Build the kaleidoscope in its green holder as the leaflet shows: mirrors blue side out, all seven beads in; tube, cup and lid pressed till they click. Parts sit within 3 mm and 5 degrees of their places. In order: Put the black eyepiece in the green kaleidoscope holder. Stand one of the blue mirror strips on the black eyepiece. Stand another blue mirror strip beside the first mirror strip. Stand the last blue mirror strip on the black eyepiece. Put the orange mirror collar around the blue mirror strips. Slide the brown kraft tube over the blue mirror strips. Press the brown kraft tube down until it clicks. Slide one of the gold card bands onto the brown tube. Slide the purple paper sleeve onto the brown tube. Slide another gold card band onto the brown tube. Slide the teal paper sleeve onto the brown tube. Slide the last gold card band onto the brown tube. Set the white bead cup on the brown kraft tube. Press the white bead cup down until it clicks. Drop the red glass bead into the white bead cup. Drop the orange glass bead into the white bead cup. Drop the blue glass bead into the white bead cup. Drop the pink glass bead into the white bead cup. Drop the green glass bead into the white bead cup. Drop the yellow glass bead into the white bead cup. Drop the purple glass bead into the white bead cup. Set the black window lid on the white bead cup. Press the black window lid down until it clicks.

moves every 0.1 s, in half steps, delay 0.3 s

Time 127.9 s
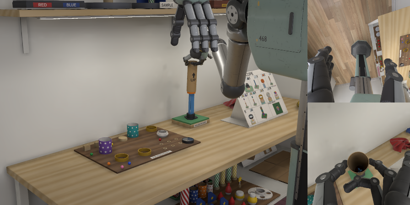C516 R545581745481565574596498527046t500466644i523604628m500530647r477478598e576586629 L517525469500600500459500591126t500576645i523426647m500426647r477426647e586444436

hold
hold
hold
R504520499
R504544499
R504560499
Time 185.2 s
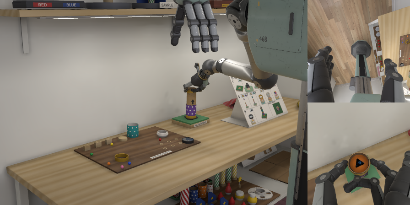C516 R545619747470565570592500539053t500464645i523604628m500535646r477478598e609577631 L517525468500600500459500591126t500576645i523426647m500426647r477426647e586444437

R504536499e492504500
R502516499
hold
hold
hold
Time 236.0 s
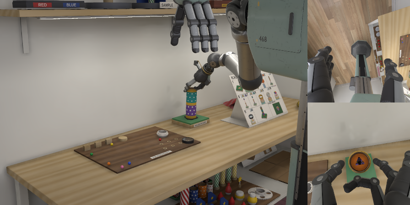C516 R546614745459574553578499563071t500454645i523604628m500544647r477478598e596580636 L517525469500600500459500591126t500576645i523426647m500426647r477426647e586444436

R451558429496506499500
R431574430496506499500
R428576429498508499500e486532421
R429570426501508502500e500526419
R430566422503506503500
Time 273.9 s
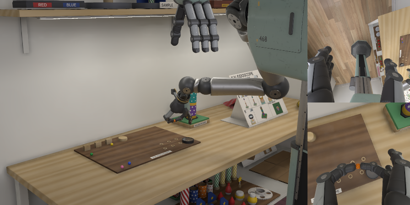C516 R520637673479584549588495547008t500485628i523578645m500510630r477578645e615583613 L517525468500600500459500591126t500576645i523426647m500426647r477426647e586444437

R549448615501506502500e406528522
R544448612499506502500e403516552
R542444613498504501500e405498577
R540444611498504501500e424478592
R538444612498504501500
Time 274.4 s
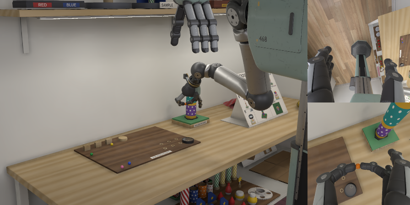C516 R534624703478583551590497543008t500485628i523578645m500510630r477578645e599592605 L517525468500600500459500591126t500576645i523426647m500426647r477426647e586444437

R537444610496504501500
R531454597498504501500
R524478570498504499500
R519492545
hold
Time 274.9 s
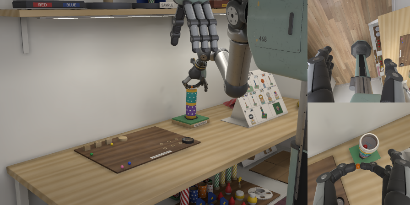C516 R543610733478584549591500541008t500485628i523578645m500510630r477578645e579586630 L517525469500600500459500591126t500576645i523426647m500426647r477426647e586444436

R504498501
hold
hold
hold
hold
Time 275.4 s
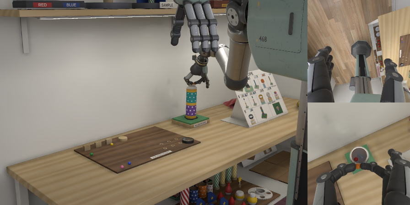C516 R546609742480585549592500539008t500485628i523578645m500510630r477578645e581580639 L517525468500600500459500591126t500576645i523426647m500426647r477426647e586444436

hold
R496500507
R491502519
R491504526
R489506528
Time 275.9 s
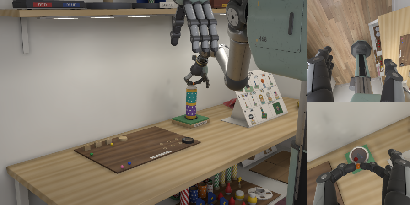C516 R546609742480585549592500539008t500485628i523578645m500510630r477578645e581580639 L517525469500600500459500591126t500576645i523426647m500426647r477426647e586444436

R489504526e510482520
R491502521e509484518
R497500511
hold
hold
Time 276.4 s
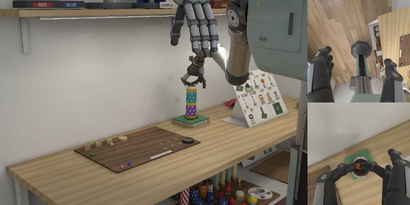C516 R542611749480585549592499539008t500485628i523578645m500510630r477578645e583576644 L517525469500600500459500591126t500576645i523426647m500426647r477426647e586444436

hold
hold
hold
R503498497
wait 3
Rt500502499m500497498
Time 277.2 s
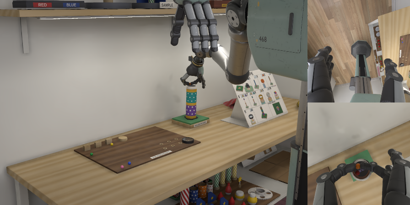C516 R542611750480585549592499539008t500485628i523578645m500510630r477578645e583575645 L517525469500600500459500591126t500576645i523426647m500426647r477426647e586444436

Rt500501500m500499500
Rt500499500m500501500
hold
Rt500498500m500501500
hold
Rt500494499i500502499m500505499r500502499
Rt500493500i500512494m500508499r500513493
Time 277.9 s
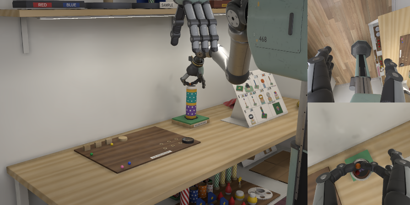C516 R542611750480585549592499539010t500483629i523578645m500512631r477578645e583575645 L517525469500600500459500591126t500576645i523426647m500426647r477426647e586444436

Rt500495500i500517491r500517490
Rt500498500i500514492r500517489
Rt500500501i500512491r500511492
Ri500508494r500509493
R499492488502498499500i500508494r500506495
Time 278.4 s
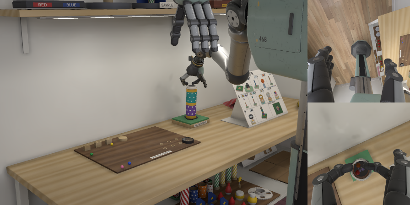C516 R542611750480585549592499539023t500478628i523591638m500519630r477591639e583575645 L517525469500600500459500591126t500576645i523426647m500426647r477426647e586444436

R491480469503494497500t500501500
R477482440505488495500i500502498
R463496405506480490500r500502498
R455508386507476488500i500502498e495548431
R451514379509474487500i500503497
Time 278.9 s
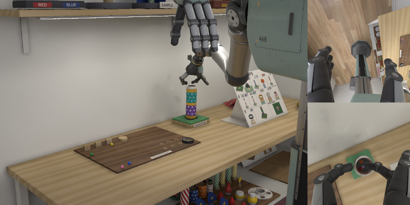C516 R540608745480584550591497542024t500478629i523601630m500520630r477601631e582576643 L517525469500600500459500591126t500576645i523426647m500426647r477426647e586444436

R451514379509472487500r500503497
R452514381509474487500
R449516379509474487500
R450516381507474488500e543512455
R450514381509474487500e556500476
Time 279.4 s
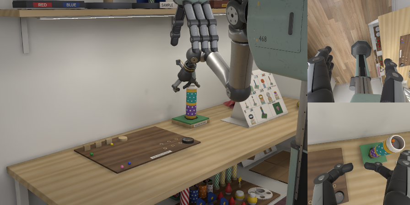C516 R526611714478583552577483561024t500478629i523600631m500520630r477600631e581589624 L517525468500600500459500591126t500576645i523426647m500426647r477426647e586444436

R452514381509474487500e565488501
R451516379509474487500e561474524
R451516379509474487500e543466548
R452516381509474487500e516466558
R452516381508474485500e490476553
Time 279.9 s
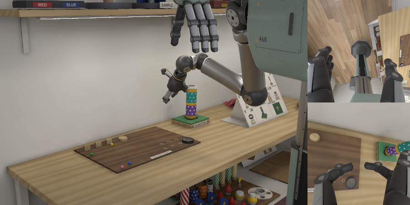C516 R512615681476581554557467575024t500478629i523600631m500520630r477600631e595590615 L517525468500600500459500591126t500576645i523426647m500426647r477426647e586444437

R452518382506476486500
R451522383504478486500r500504497
R449528385501478487500
R450534387494480487500r500502498
R451544391488482487500e431536447
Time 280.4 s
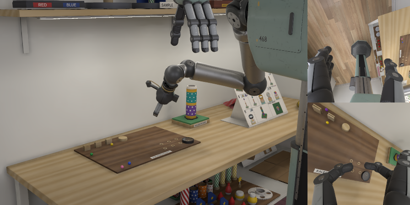C516 R498619648474580555534454582024t500478629i523600631m500520630r477600631e598583629 L517525469500600500459500591126t500576645i523426647m500426647r477426647e586444437

R452554397482486488500e435534439
R454562409476490490500e444528441
R453572415468492490500e451526435
R457578427464496491500e456522433
R465578443462500492500e462516438
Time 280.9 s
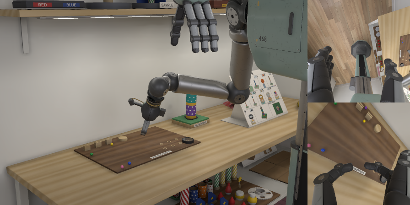C516 R483632619476587543515460590024t500478629i523600631m500520630r477603629e579590621 L517525468500600500459500591126t500576645i523426647m500426647r477426647e586444436

R471572456465504493500e465510443
R479560469469506494500e469506455
R486540481478504496500e475502472
R495514491
R502500499498500501500
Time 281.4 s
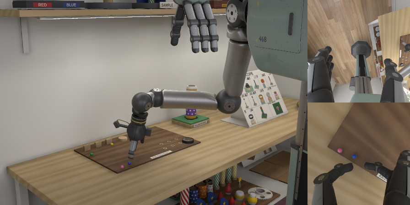C516 R473654601484598512512490599024t500478629i523600632m500520630r477603629e568595604 L517525468500600500459500591126t500576645i523426647m500426647r477426647e586444436

hold
hold
hold
hold
hold
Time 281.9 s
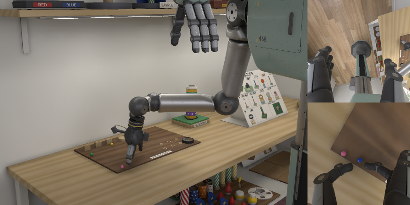C516 R472657599485599505513497599024t500478629i523600632m500520630r477603629e565596600 L517525468500600500459500591126t500576645i523426647m500426647r477426647e586444436

R501498502
hold
R501498502
hold
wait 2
R493508504
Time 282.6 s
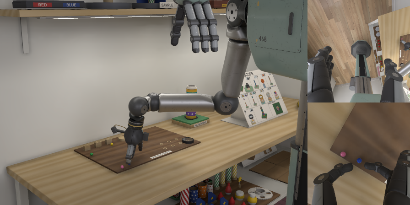C516 R471657599485599505513497599024t500478629i523600632m500520630r477603629e564596600 L517525468500600500459500591126t500576645i523426647m500426647r477426647e586444436

R486520508
R493526506
R506522500
R510512499
hold
hold
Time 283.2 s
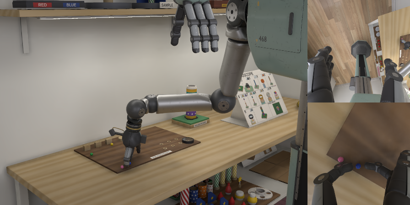C516 R469661600485599505513497599024t500478629i523600632m500520630r477603629e562595604 L517525468500600500459500591126t500576645i523426647m500426647r477426647e586444436

Rt500499502
hold
Rm500500501
Rt500500502i500503498m500499501
Rt500504501m500496500
Rm500495500
Rm500495500
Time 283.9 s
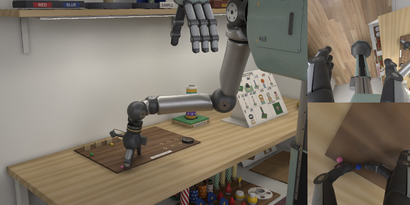C516 R470662600485599505513497599023t500479628i523600632m500520630r477603629e563595605 L517525468500600500459500591126t500576645i523426647m500426647r477426647e586444436

Rt500503501m500495500
Rt500503501m500495500
hold
R505506505t500503500
Rt500504500
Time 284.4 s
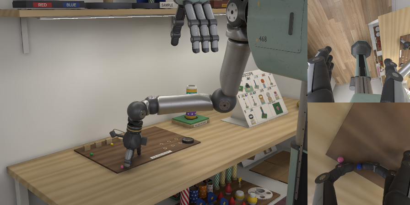C516 R470662600485599505513497599016t500481628i523602629m500515630r477603629e563595604 L517525468500600500459500591126t500576645i523426647m500426647r477426647e586444436

hold
Rt500499501
Rt500501500i500499501m500497499r500498501
Rt500502499i500494505m500494497r500494505
Rr500494505
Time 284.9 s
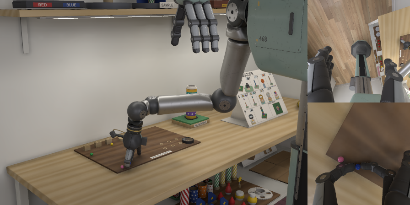C516 R470662600485599505513497599010t500483628i523602629m500511630r477603629e563595604 L517525468500600500459500591126t500576645i523426647m500426647r477426647e586444436

Rt500503500i500494505r500494505
Ri500494505r500494505
R505502503t500504500i500494505r500494505
R502492501i500493505r500494505
R502480501i500494504m500495498r500494505
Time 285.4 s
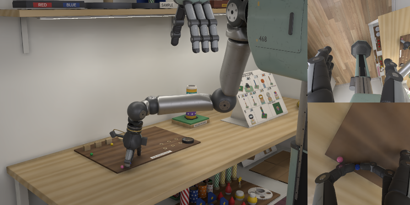C516 R470662600485599505513497599008t500483627i523597634m500509629r477600631e563594605 L517525468500600500459500591126t500576645i523426647m500426647r477426647e586444436

R500472500t500504498r500494505
R500472500t500504498i500496502r500493505
R502480499i500496502m500494498r500494504
Ri500496502r500496502
Ri500495502r500497502
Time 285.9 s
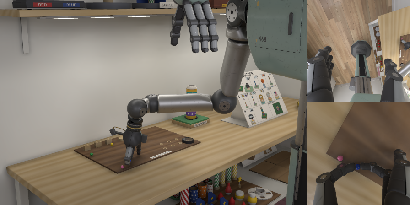C516 R470659601485599505513497599008t500484629i523589640m500509630r477594636e563595602 L517525469500600500459500591126t500576645i523426647m500426647r477426647e586444436

R500498500i500495502r500496502
Ri500495502m500494497r500495503
Ri500496502r500497502
Rr500497501
hold
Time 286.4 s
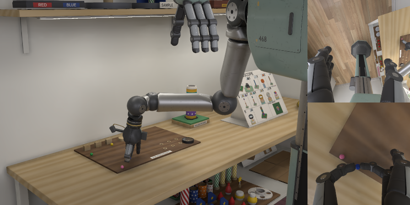C516 R470657600485599505513497599007t500484628i523582643m500509631r477587641e563595600 L517525468500600500459500591126t500576645i523426647m500426647r477426647e586444436

hold
R503498497r500497501
Rr500496502
hold
hold
R515490523502506499500
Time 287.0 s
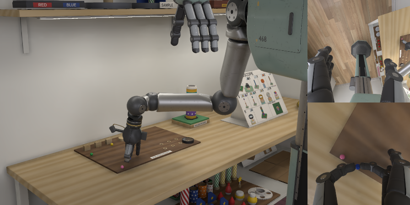C516 R470657600485599505513497599007t500484628i523578645m500509631r477581644e563595600 L517525468500600500459500591126t500576645i523426647m500426647r477426647e586444436

R529480550502514501500
R543470577504524501500
R554462597506530500500
R556458603506532500500
R556460605508532500500e511502487
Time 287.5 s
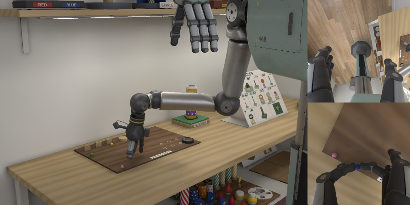C516 R473654608485599507520496598007t500484628i523578645m500509631r477578645e566596599 L517525468500600500459500591126t500576645i523426647m500426647r477426647e586444436

R556460605509532502500e505502495
R557458607509532502500e505500496
R557458607509532502500e505500503
R559458606509532504500e503498512
R558458604509530504500
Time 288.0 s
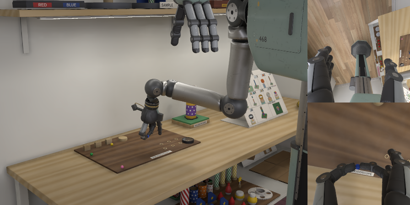C516 R489644637488598518548490587007t500484628i523578645m500509631r477578645e571597593 L517525468500600500459500591126t500576645i523426647m500426647r477426647e586444436

R559458606509530504500
R556460605510530506500
R557458607510532507500
R556458605510530507500
R559458606510530507500
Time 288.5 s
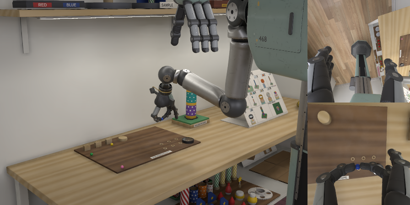C516 R505633666492596528572486568007t500484628i523578645m500509631r477578645e571597595 L517525468500600500459500591126t500576645i523426647m500426647r477426647e586444436

R558458604510530507500e503488555
R558458604510530507500
R556458605511530509500
R556458605511530511500
R559456606511530511500
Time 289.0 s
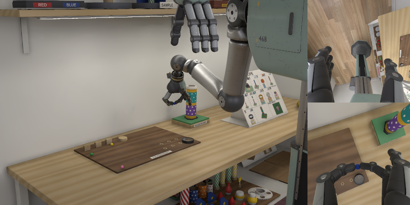C516 R520622696495592538589487543007t500484628i523578645m500509631r477578645e571595607 L517525469500600500459500591126t500576645i523426647m500426647r477426647e586444436

R558458604511528511500
R557460600511526511500
R554462597511526511500
R542480575509522510500
R529498550506514507500e531478535
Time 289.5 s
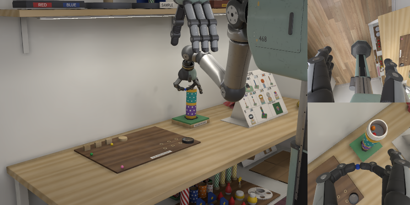C516 R536611726498588548599494515007t500484628i523578645m500509631r477578645e576589624 L517525469500600500459500591126t500576645i523426647m500426647r477426647e586444436

R517504524505506503500
R507500504
hold
hold
hold
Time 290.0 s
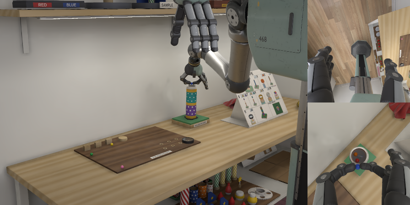C516 R544609742500585553600500501007t500484628i523578645m500509631r477578645e582582636 L517525469500600500459500591126t500576645i523426647m500426647r477426647e586444436

hold
hold
hold
hold
R503498497
hold
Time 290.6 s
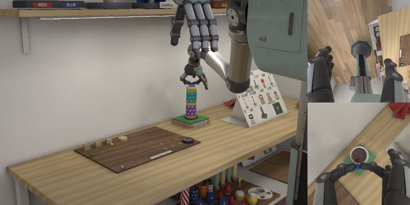C516 R544609741500585553600500501007t500484628i523578645m500509631r477578645e582582635 L517525469500600500459500591126t500576645i523426647m500426647r477426647e586444436

hold
hold
R510502512
R517506524
R523508529
R520506526
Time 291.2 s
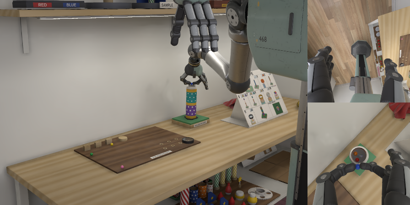C516 R544609741500585553600500501007t500484628i523578645m500509631r477578645e582582635 L517525469500600500459500591126t500576645i523426647m500426647r477426647e586444436

R513502515
hold
hold
hold
hold
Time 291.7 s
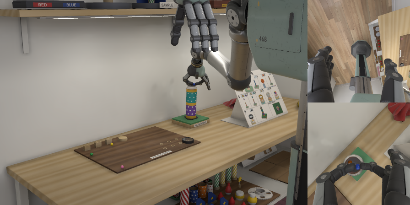C516 R548611747499585553600500501007t500484628i523578645m500509631r477578645e584580639 L517525469500600500459500591126t500576645i523426647m500426647r477426647e586444436

hold
Rt500503499m500496498
Rt500501499m500498499
Rt500499500m500501500
hold
Rt500499500m500501500
Rt500499500
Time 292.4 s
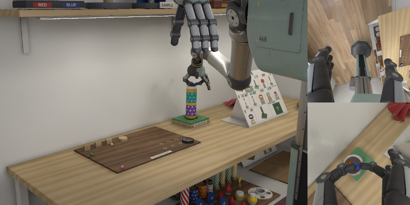C516 R548611747500585553600500501008t500484629i523578645m500510631r477578645e584580639 L517525469500600500459500591126t500576645i523426647m500426647r477426647e586444436

Rt500496500m500503500
Rt500493500i500508496m500509499r500508496
Ri500515491r500514492
Rt500497500i500517490r500516491
Ri500516490m500503500r500515490
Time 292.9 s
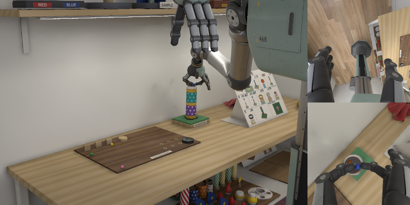C516 R548611747500584553600500501012t500482629i523578645m500512631r477578645e584580639 L517525469500600500459500591126t500576645i523426647m500426647r477426647e586444436

Rt500501500i500512492r500512491
R501496498i500507494r500506495
R493488481499496498500i500504497
R482482459501488496500i500503497r500504496
R465494427503478495500r500504496
